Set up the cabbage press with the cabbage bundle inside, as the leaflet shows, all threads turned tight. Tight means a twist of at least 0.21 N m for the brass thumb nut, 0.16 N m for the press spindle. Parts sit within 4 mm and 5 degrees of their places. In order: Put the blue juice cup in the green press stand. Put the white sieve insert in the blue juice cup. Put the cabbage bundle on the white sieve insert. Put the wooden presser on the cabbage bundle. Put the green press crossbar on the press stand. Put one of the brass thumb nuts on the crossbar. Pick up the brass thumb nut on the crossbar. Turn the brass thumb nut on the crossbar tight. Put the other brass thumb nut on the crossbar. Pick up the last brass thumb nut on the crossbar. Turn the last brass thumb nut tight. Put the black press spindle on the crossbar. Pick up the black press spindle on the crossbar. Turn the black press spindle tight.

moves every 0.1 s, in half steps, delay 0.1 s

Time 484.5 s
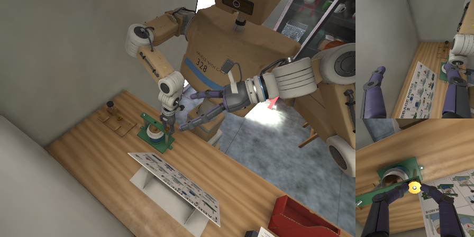C554 R502678366500600501554501416021t500481645i500518645e471584402 L516583321419558506525526593126t500575646i500426647e606570292

hold
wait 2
R501496504500518502500
R501498504500532502500
R501498504500526500500
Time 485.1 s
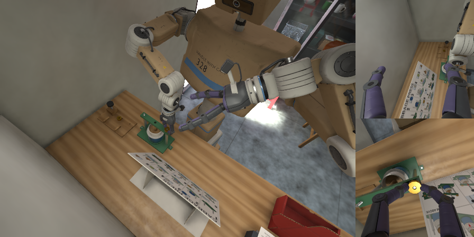C554 R502678366500600501551501414021t500481645i500518645e472584402 L516583321419558506525526593126t500575646i500426647e606570292

hold
hold
R501496504500518500500e506488497
R501496504500532500500
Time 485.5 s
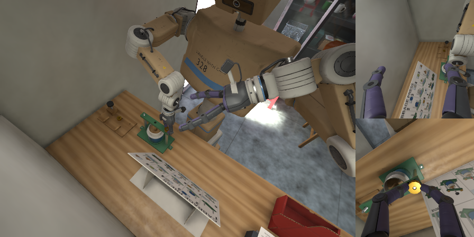C554 R503678366500600501541501409021t500481645i500518645e471585402 L516583321419558506525526593126t500575646i500426647e606570292

R501498504498526500500
hold
hold
hold
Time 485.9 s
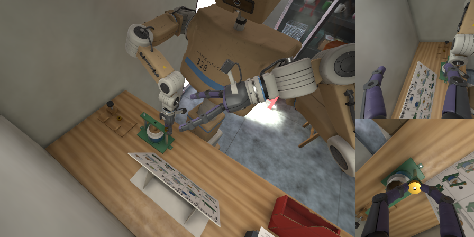C554 R503678366500600501527501404021t500481645i500518645e471584402 L516583321419558506525526593126t500575646i500426647e607570292

Rt500513495i500481492
Rt500501500i500499500
Rt500498500i500502500
Rt500496500i500504500
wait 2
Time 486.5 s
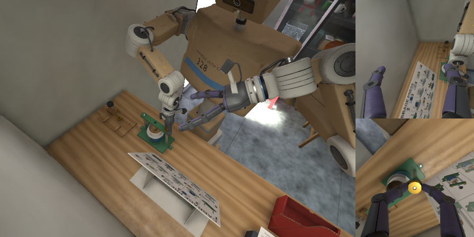C554 R503678366500600501527501404027t500478645i500521646e471584402 L516583321419558506525526593126t500575646i500426647e607570292

Rt500499500i500502500
Rt500498501i500503501
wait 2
R499468504500496500500t500496500i500504500
R495440509500490500500e497454509
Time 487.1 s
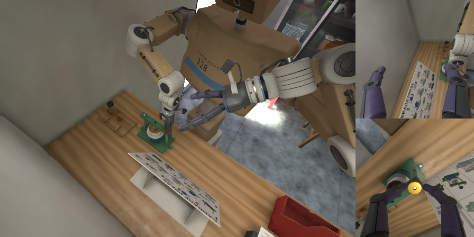C554 R503678366500600501527501404035t500474646i500525647e471584402 L516583321419558506525526593126t500575646i500426647e607570292

R482424527498466500500
R466426548498442500500
R448436567496424499500
R436456578496418501500
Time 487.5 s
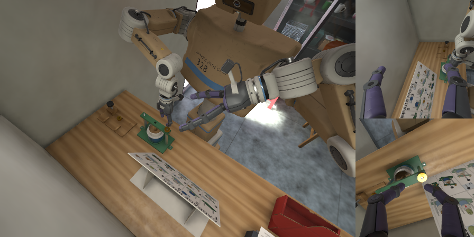C554 R498663372500600499553499415041t500471646i500529646e466573408 L516583321419558506525526593126t500575646i500426647e606570292

R426474581494414501500
R420486580496412503500e438480600
R417498573496414503500e450488598
R412508566499414504500e455502595
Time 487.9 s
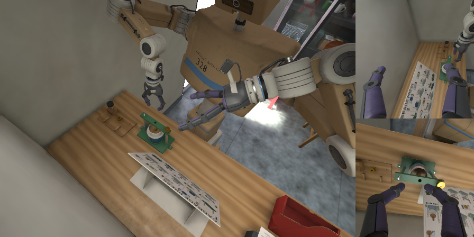C554 R482659388501600494592497462042t500471646i500529646e452566427 L516583321419558506525526593126t500575646i500426647e607571292

R408518558501416504500e462516586
R405528550501418506500e470520574
R403538541501422506500
R406544534503428506500
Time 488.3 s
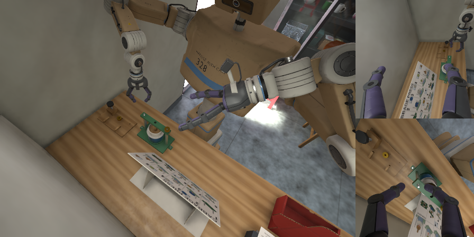C554 R463663399502600494598499519042t500471646i500529646e444568445 L516583322419558506525526593126t500575646i500426647e607571292

R407552528505434505500
R410556521503440506500
R414564517503444506500e491548497
R419568514503448506500e492558491
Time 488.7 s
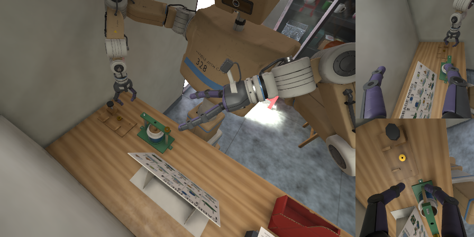C554 R444675404501600498580500560042t500471646i500529646e441575452 L516583322419558506525526593126t500575646i500426647e607571292

R425576511503450504500e495562483
R435580509503454504500e500564474
R456580505501462504500e502566473
R476576502500470502500
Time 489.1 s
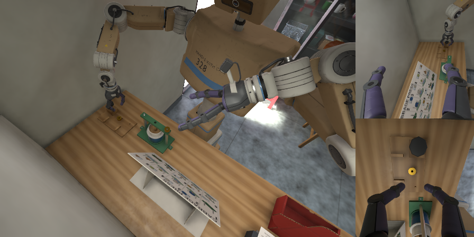C554 R428691406501600501555499583042t500471646i500529646e440587449 L515583322419558506525526593126t500575646i500426647e607571292

R494558499
R502542498498494502500
R504520497
hold
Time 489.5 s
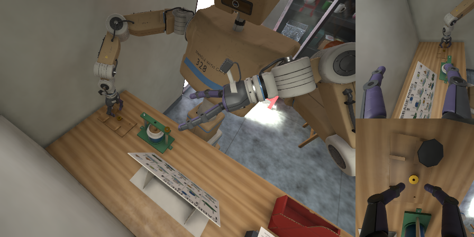C554 R426703406500600501547499588042t500471646i500529646e442596445 L516583322419558506525526593126t500575646i500426647e606571292

hold
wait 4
R504496499
hold
hold
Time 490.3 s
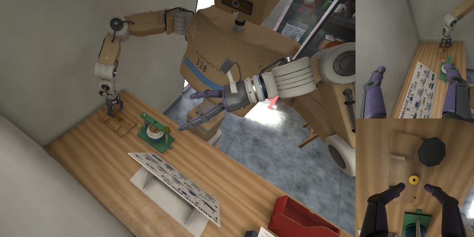C554 R426703406500600500547500588042t500471646i500529646e442597445 L516583322419558506525526593126t500575646i500426647e606571292

hold
R504516499
R506534497
R506544499500498500500
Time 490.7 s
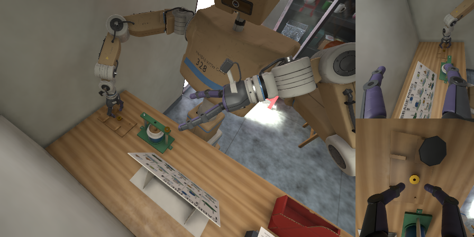C554 R427704405500600500547500588042t500471646i500529646e442598444 L516583322419558506525526593126t500575646i500426647e606571292

R504544501
R502538502
R502528502
R502512502
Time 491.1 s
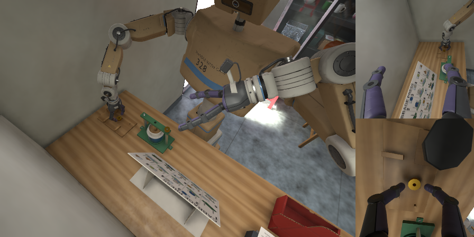C554 R427714405500600501546499589042t500471646i500529646e444605441 L516583322419558506525526593126t500575646i500426647e606571292

R502502502
hold
hold
Rt500506500i500494500
Rt500504500i500497500
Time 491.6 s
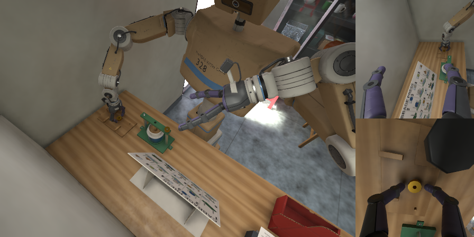C554 R427716405500600500546500589042t500471646i500529646e444606441 L516583322419558506525526593126t500575646i500426647e606571292

Rt500506499i500490498
Rt500504500i500496500
Rt500504500i500496500
Rt500504501i500497501
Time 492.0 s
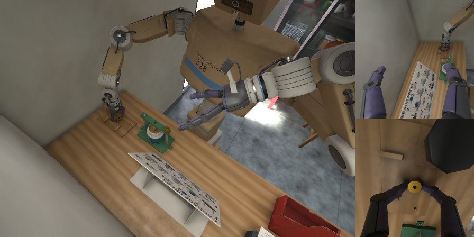C554 R427716405500600500546500589028t500477645i500521646e444606441 L516583322419558506525526593126t500575646i500426647e606571292

Rt500504500i500496500
Rt500502499i500497499
Rt500510496i500485494
Rt500517493i500474489
Rt500521491i500470486
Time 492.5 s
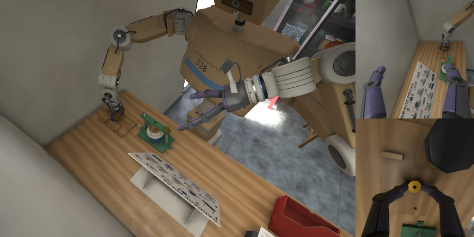C554 R427716405500600500546500589024t500480646i500520646e444606441 L516583322419558506525526593126t500575646i500426647e606571292

hold
Rt500521491
Rt500521491
hold
R502492502
R502468502500496500500
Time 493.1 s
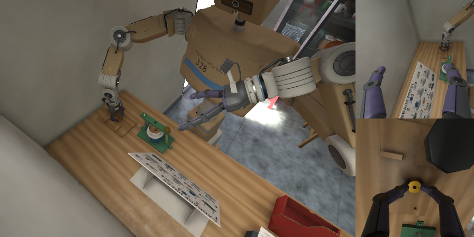C554 R427716405500600500546500589021t500481645i500519646e444606441 L516583322419558506525526593126t500575646i500426647e606571292

R506440499500486500500e489470518
R521418490500462498500e488450514
R539412481500436498500
R553418475502418498500
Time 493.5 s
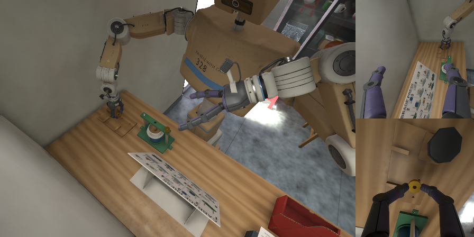C554 R430704404500600500529500596021t500481645i500519646e442600444 L515583322419558506525526593126t500575646i500426647e607571292

R557430476502412498500
R557442478501410496500
R556448482501410496500e505468483
R553454489500412498500
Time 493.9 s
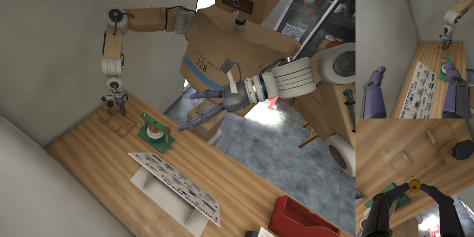C554 R441690398501600501468500595021t500481645i500519646e442587442 L516583321419558506525526593126t500575646i500426647e607571292

R553452489500410498500
R551454491500410498500
R553454491498410498500
R555454491498410498500
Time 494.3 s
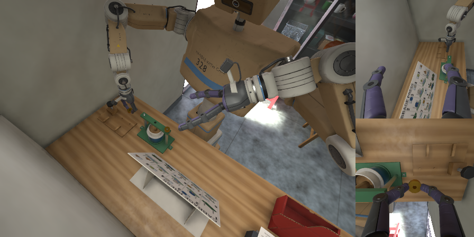C554 R451681396501600501417500556021t500481645i500519646e443580440 L516583322419558506525526593126t500575646i500426647e607571292

R557452490498410500500
R559452490498412500500
R559452490498414500500
R549460490500424500500
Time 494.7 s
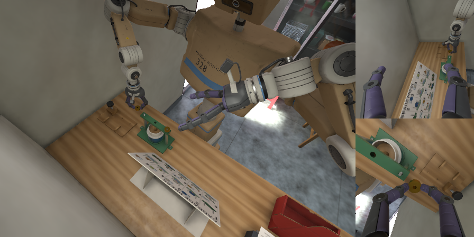C554 R463672394500600500400500496021t500481645i500519646e446572437 L516583321419558506525526593126t500575646i500426647e606571292

R539472491500434500500
R524494496500458500500
R510512500500482500500
R503514504
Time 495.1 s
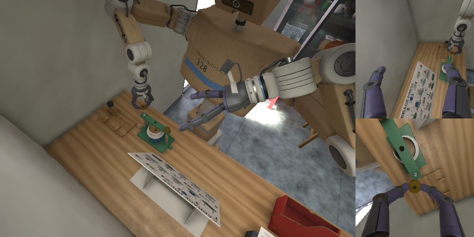C554 R470668392500600500410500457021t500481645i500519646e449567433 L516583321419558506525526593126t500575646i500426647e606571292

hold
hold
R500496502
hold
hold
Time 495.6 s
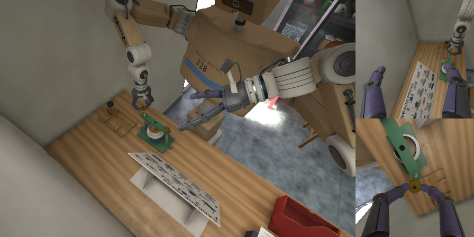C554 R470670392500600500410500457021t500481645i500519646e449569432 L516583321419558506525526593126t500575646i500426647e606571292

R500498502500498500500
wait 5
R501498504
hold
hold
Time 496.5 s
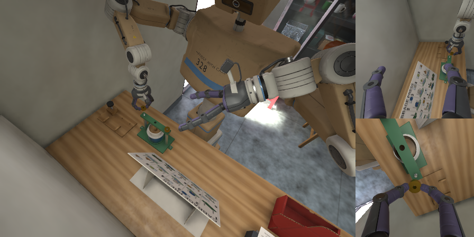C554 R469670392500600500410500456021t500481645i500519646e449569432 L516583321419558506525526593126t500575646i500426647e606571292

hold
R503504491
R505512483
R506518485
R505518493e505510483
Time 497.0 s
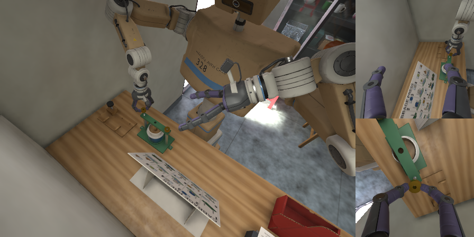C554 R470672390500600500410500456021t500481645i500519646e450570430 L516583321419558506525526593126t500575646i500426647e606571292

R502510500
hold
hold
hold
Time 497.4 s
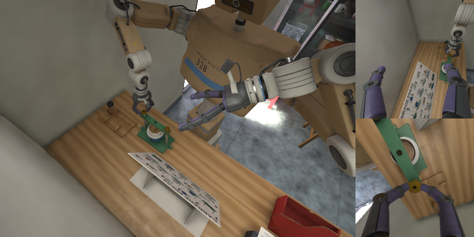C554 R470674389500600500410500456021t500481645i500519646e450571428 L516583321419558506525526593126t500575646i500426647e607571292

hold
R500502502
R500506502
R503510504
R503510504
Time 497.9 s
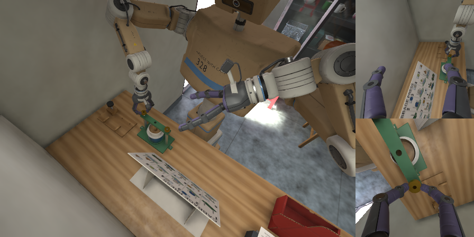C554 R470675389500600500410500456021t500481645i500519646e450572428 L516583321419558506525526593126t500575646i500426647e607571292

R500510502
R500508502
R501504504
R501496504
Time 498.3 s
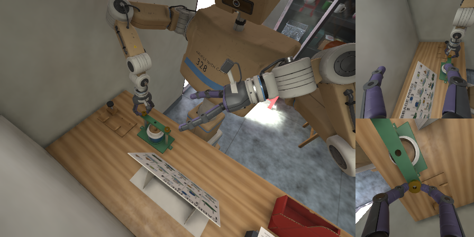C554 R470677389500600500410500456021t500481645i500519646e450573427 L516583321419558506525526593126t500575646i500426647e607571292

hold
hold
hold
hold
hold
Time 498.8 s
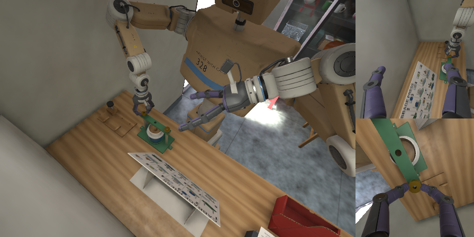C554 R470677389500600500410500456021t500481645i500519646e450573427 L516583321419558506525526593126t500575646i500426647e607571292

R501498504500550500500
R501498504500598500500
R503498504500622500500
R503498504500622500500
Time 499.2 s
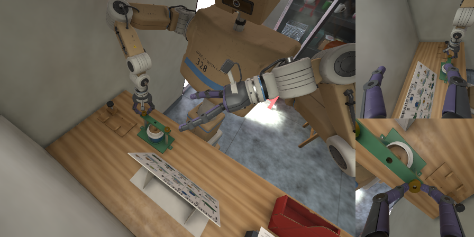C554 R470677389500600500400500498021t500481645i500519646e449575428 L516583321419558506525526593126t500575646i500426647e607571292

R503498504500624500500
R503498504500624500500e498514500
R503498504500626500500
R503498504500622500500
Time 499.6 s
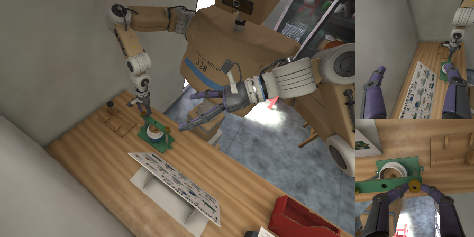C554 R471677389500600500435500576021t500481645i500519646e448579429 L516583321419558506525526593126t500575646i500426647e607571292

R503498504500624500500
R502498502500622500500
R502498502500624500500
R502498502500624500500e498516500
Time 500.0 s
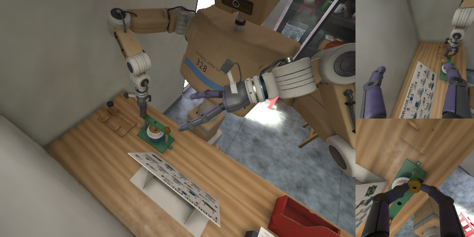C554 R471677388500600500517500599021t500481645i500519646e447582430 L516583321419558506525526593126t500575646i500426647e607571292

R502498502500624500500e500504498
R500498502500622500500e500494498
R500498502500622500500
R500498502500622500500e498502500
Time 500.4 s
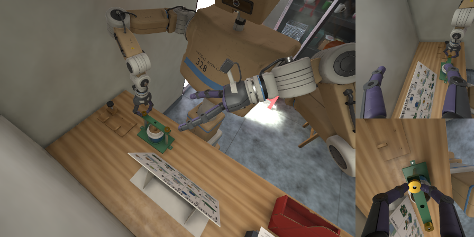C554 R471677388500600500587500550021t500481645i500519646e447584430 L516583321419558506525526593126t500575646i500426647e607570292

R500498502500624500500e503496495
R500498502500624500500
R500498502500624498500e498508502
R500498502498622498500e498498502
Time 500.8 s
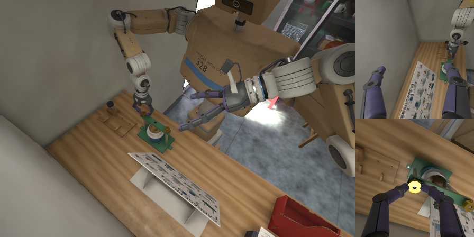C554 R470677388500600500594500465021t500481645i500519646e447584430 L516583321419558506525526593126t500575646i500426647e607571292

R501498504498622500500
R501498504500624500500e500504500
R501498504500622498500e504496497
R501498504500624498500
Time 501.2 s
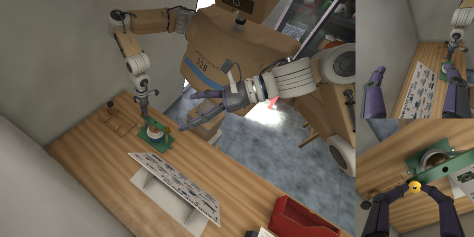C554 R470677388500600500533500405021t500481645i500519646e447584430 L516583321419558506525526593126t500575646i500426647e607570292

R501498504500624500500
R501498504500614500500e496512503
R501498504500576500500
hold
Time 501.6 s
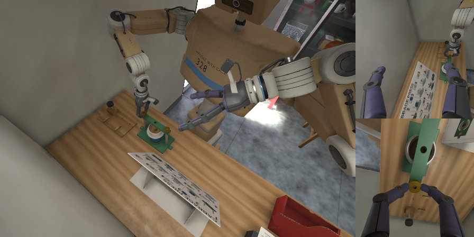C554 R470677389500600500453500412021t500481645i500519646e446585431 L516583321419558506525526593126t500575646i500426647e607571292

R500498502500506500500
hold
Rt500516494i500477491
Rt500506498i500492498
Rt500499500i500501500
Rt500497500i500503500
Rt500496500i500504500
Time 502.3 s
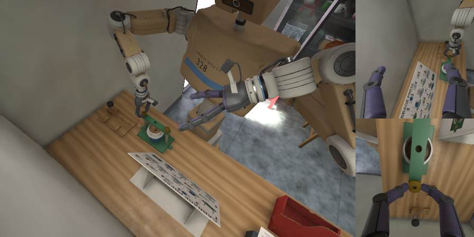C554 R470677389500600500448500415024t500479646i500520646e446586431 L516583321419558506525526593126t500575646i500426647e607571292

hold
Ri500503500
Rt500498500
R501498504500492500500i500502500
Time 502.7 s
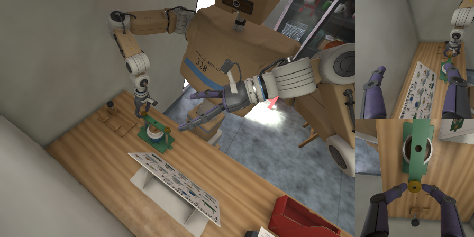C554 R470677389500600500448500415031t500476646i500523646e446586431 L516583321419558506525526593126t500575646i500426647e607571292

R501498504500452500500
R502498502500408500500t500499500
R502496502498384500500e507484493
R502496502498378500500
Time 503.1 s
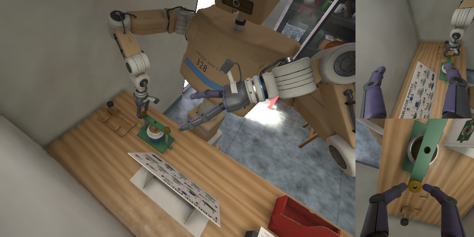C554 R470677389500600500477500403034t500474646i500525646e447585431 L516583321419558506525526593126t500575646i500426647e607571292

R503496504500378500500
R503498504500376500500i500501500e505482493
R500498502500378500500
R500496502500376502500
